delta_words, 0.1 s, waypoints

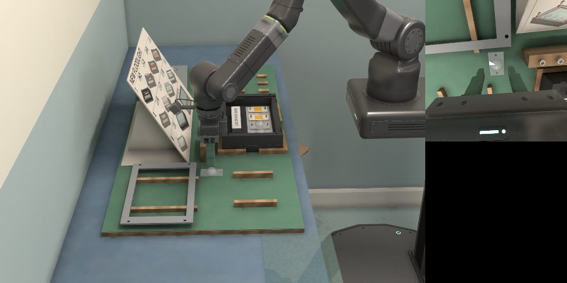R -30 867 1474, 0 100 0, 1 0 100, 45. Base. Camera 932, -1 49 87, 100 3 0

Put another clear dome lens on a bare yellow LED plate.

R right 0 ccw 1 B500499500
